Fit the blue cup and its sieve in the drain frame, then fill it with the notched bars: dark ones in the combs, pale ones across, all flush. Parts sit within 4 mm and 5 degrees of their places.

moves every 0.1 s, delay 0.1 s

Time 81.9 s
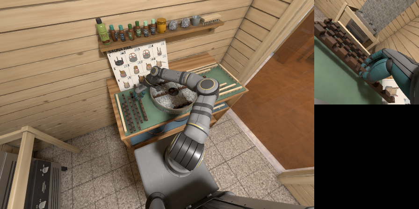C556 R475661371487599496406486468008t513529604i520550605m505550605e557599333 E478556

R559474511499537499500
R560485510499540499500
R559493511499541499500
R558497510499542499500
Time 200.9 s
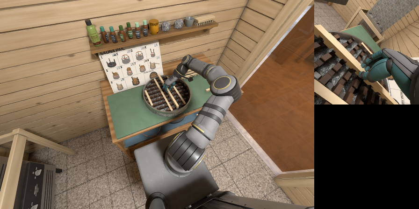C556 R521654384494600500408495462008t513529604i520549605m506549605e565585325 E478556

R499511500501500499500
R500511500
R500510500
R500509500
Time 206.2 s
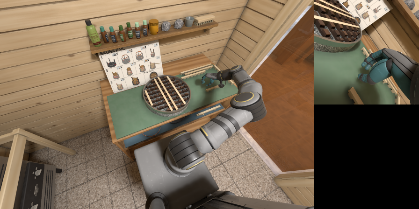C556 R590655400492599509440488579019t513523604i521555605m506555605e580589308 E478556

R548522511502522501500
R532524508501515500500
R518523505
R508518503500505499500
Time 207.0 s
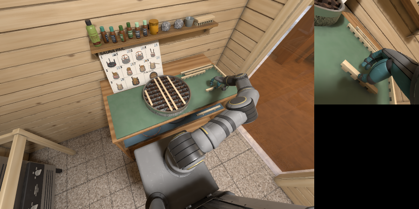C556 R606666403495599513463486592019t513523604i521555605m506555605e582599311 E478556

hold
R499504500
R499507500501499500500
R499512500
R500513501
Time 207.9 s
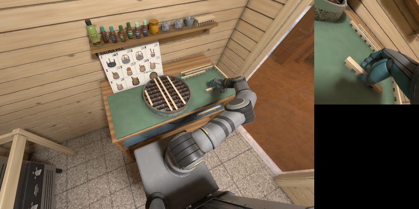C556 R606671403494599513462485592019t513523604i521555605m506555605e582602312 E478556

hold
hold
R500500500t500502500i499498500m499498500
Rt500504500i499496500m499496500
hold
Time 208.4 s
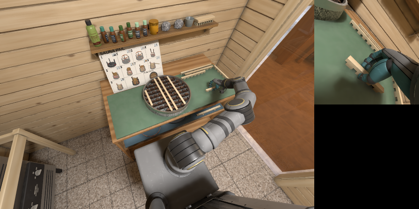C556 R606671403494599513462485592017t513524604i520554605m505554605e582603312 E478556

Rt500504500i500496500m500496500
Rt500503500i500496500m500496500
Rt500499500i500496500
Rt500503499i500499500m500500499
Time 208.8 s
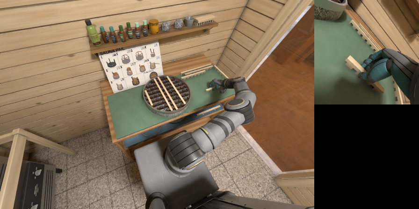C556 R606671403494599514462485592011t513527605i520550605m505550605e582603312 E478556

Rt501510497i499498499m500498499
Rt502517495i499495498m500496498
Ri499494497m500494497
Rt501514495i499492497m500492497
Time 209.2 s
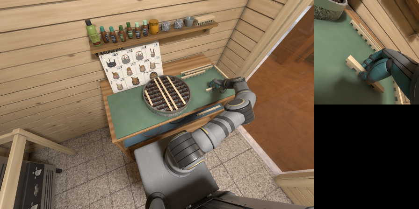C556 R606671403494599513462485592009t513530604i520551605m505551605e582603312 E478556

Ri499491497
hold
Rt501514495
hold
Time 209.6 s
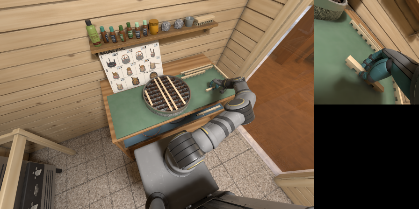C556 R606671403495599513462485592008t513529604i520550605m506550605e582603312 E478556

R499499500
R499498500
R499494500
R499489500
R498477500498502499500
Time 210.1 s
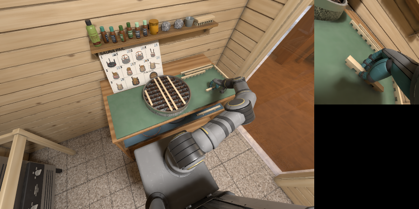C556 R606671403495599513462485592008t513529604i520549605m506550605e582602312 E478556

R495466501496505499500
R483459502491512497500e489452496
R470460503486520496500
R460467503482527496500
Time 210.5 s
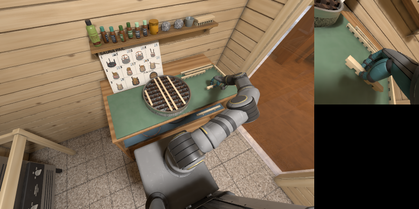C556 R605663403496599510466489594008t513529604i520549605m506550605e581595311 E478556

R456477503480532496500
R456485503481535498500
R457489503483537499500
R458492503487539501500
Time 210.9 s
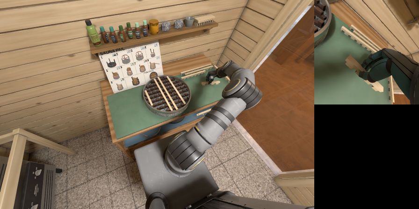C556 R592655404500600491495509599008t513529604i520549605m506550605e568577315 E478556

R458494502490539501500t502515495i498493498
R458496502495540500500
R457498501500540499500
R457499500505539496500
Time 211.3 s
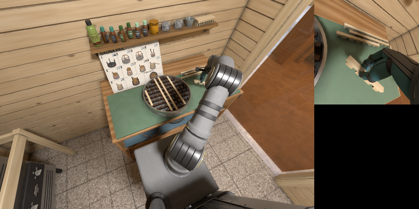C556 R580653404493598479534522591008t513529604i520550605m506550605e552569322 E478556

R457499499508538493500
R457499499510536490500
R457500500511534488500
R458501500510530488500
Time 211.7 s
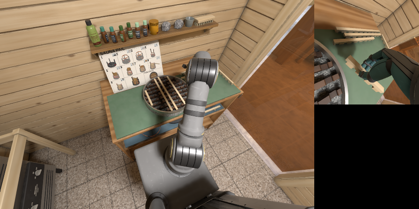C556 R566653404491599489569514571008t513529604i520550605m506550605e533564324 E478556

R461501500509526487500
R466501500508522488500
R471502500506517489500
R479504501504512492500
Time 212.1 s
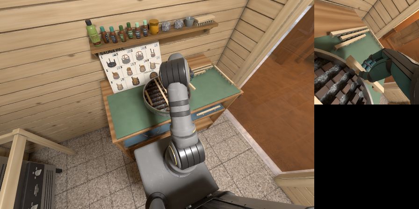C556 R555654404502600500588498548008t513529604i520550605m506550605e514567325 E478556

R486505501502507495500
hold
R497503500500502499500
hold
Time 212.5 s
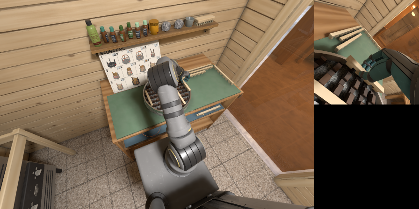C556 R550655405509600502592490538008t513529604i520550605m506550605e507570325 E478556

hold
hold
hold
R501501499500499501500
R501502499500499502500
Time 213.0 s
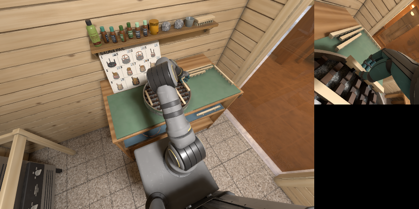C556 R549655405510600502592490538008t513529604i520550605m506550605e506571326 E478556

R501504499500499503500
R501505500
R501508500
R501509500
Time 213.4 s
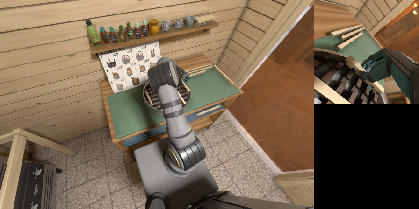C556 R549657405507600503592492539008t513529604i520550605m506550605e507570326 E478556

R500510500
R500509500
R500508500
R500506500
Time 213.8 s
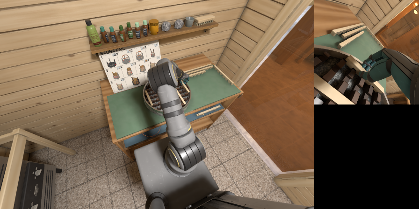C556 R549660404507600503592493538008t513529604i520550605m506550605e507572327 E478556

hold
hold
hold
hold
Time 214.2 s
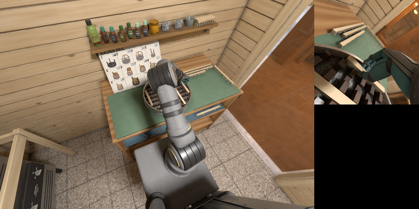C556 R549661404507600503592493539008t513529604i520550606m506550605e506573327 E478556

hold
R501500500
Rt501511497i499494498m499494498
Rt500504499i500498499m500498499
Rt500499500i500501500m500501500
Ri500502500
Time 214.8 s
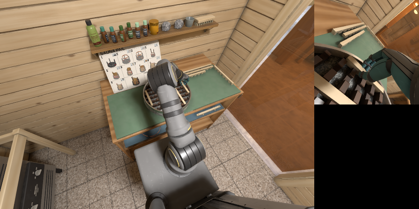C556 R549661404507600503592493539009t513529605i520550605m506550605e507573327 E478556

Rt500499500i500502500m500502500
Rt500498500i500503500m500503500
Rt500497500i500503500m500504500
Ri500503500m500502500
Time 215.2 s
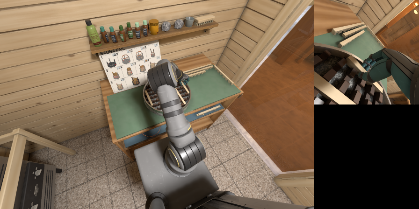C556 R549661404507600503592493539013t513527605i520553605m506552605e507573327 E478556

Rm500501500
Rt500499500
Rt500499500
hold
R500499500
R500497500
R500495500
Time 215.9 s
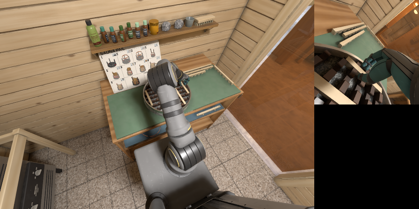C556 R549661404507600503592493539019t513524605i520556605m506555605e507573327 E478556

R500492500m499501500
R500489500
R500482500
R500477500
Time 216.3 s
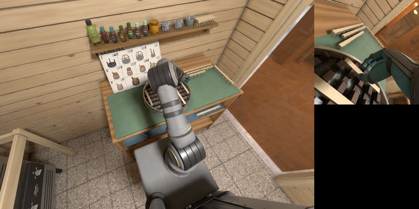C556 R549658404507600503592493539019t513524605i520556605m505555605e507572326 E478556

R500476500
R501480500
hold
hold
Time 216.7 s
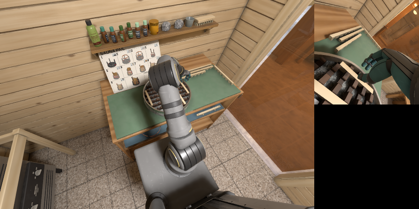C556 R549652404507600503592493539019t513524605i520556605m505556605e508568324 E478556

R500497500
hold
hold
hold
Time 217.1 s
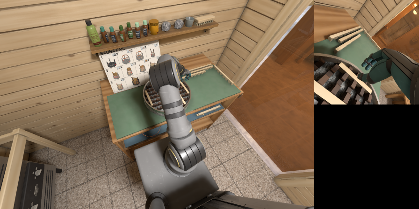C556 R549651404507600503592493538019t513524605i520556605m505556605e508568324 E478556

B500499500
B500493500
B500481500
R502501501 B500467500
B501455500
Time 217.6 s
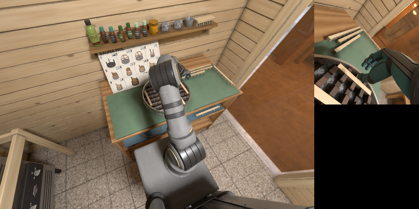C556 R551650405507600503592492538019t513524605i520556605m505556605e510567324 E478556

B501445500
B501437500
B501433500
B501433500
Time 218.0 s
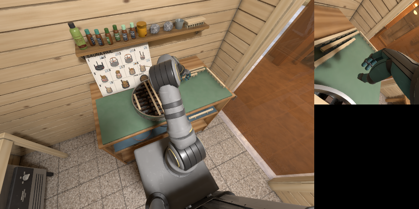C556 R549648404507600503592493539019t513524605i520556605m505556605e509565323 E478556

B500436500
B500442500
B501451501
B501463501
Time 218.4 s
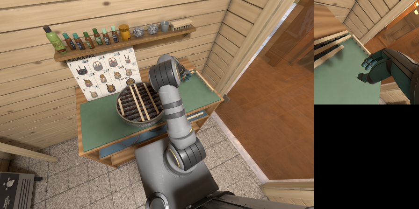C556 R552649404507600503592493539019t513524605i520556605m505556605e511565323 E478556

B500476500
hold
hold
hold
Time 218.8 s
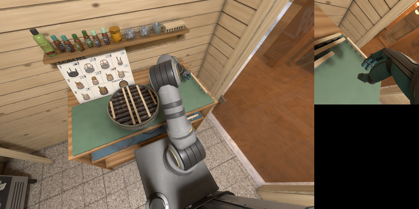C555 R547648404507600503591493540019t513524605i520556605m505556605e506565323 E478556

hold
hold
hold
R501499500
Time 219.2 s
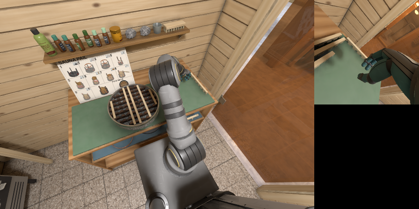C555 R547648404507600503591493540019t513524605i520556605m505556605e507565323 E478556

R505497502
R512495504
R527494509
R543495514
R559497519
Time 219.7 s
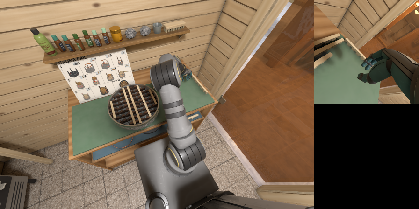C555 R550647405507600503591493540019t513524605i520556605m505556605e509565324 E478556

R570501522
R571510523
R566520521501501500500
R551530516
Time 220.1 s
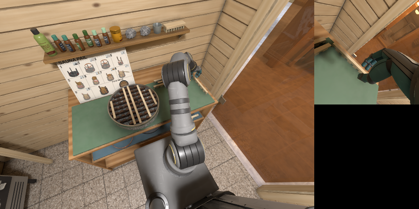C555 R569647412507600502592493540019t513524605i520556605m505556605e519570330 E478556

R536535511
R521534506
R511530504
R505522502
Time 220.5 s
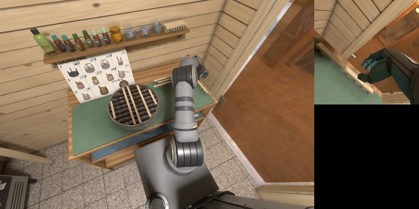C555 R582656416507600502592493539019t513524605i520556605m505556605e527579336 E478556

R502515501
R501509500
R500504500
hold
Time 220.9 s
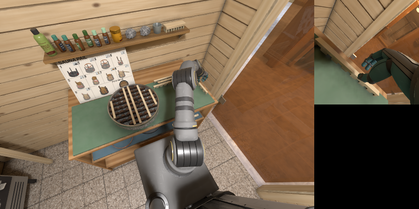C555 R584662416507600503592493539019t513524605i520556605m505556605e528583338 E478556

hold
hold
R499504500
R499508500499500501500
R499512500
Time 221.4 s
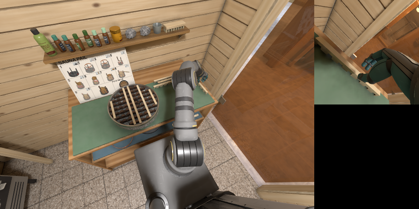C555 R583663416507600503592493539019t513524605i520556605m505556605e528584338 E478556

R500513500
R500512500
R500511500
hold
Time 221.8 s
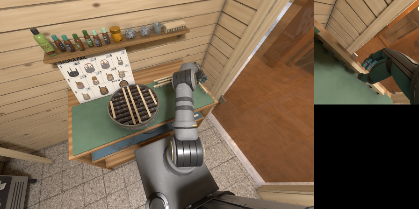C555 R583667416506600502592494539019t513524605i520556605m505556605e528586339 E478556

hold
hold
hold
Rt500503500i500497500m500497500
Rt500505500i500494500m500495500
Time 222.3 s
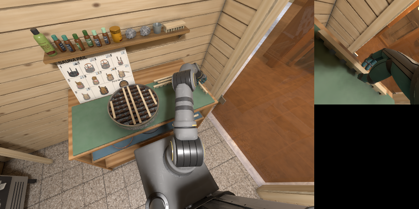C555 R583668417506600502592494539019t513524605i520556605m505556605e528587339 E478556

Rt500505500
Rt500505500i500494500m500495500
Rt499500500i500499500m500495500
Rt500503499i500497499m500499499
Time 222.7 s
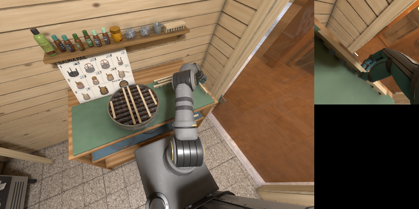C555 R583668417506600502592494539011t513527605i520550606m505551606e528587339 E478556

Rt501510497i499495498m500497498
Rt502517494i499493497m500495497
Rt502518494i498492497m500493497
Ri498491497
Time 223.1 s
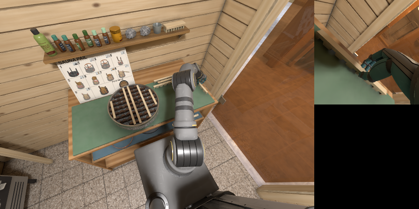C555 R583668416506600502592494539008t513529604i520550605m505550605e528587339 E478556

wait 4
R500498500
R500494500
R500488499
R498476499
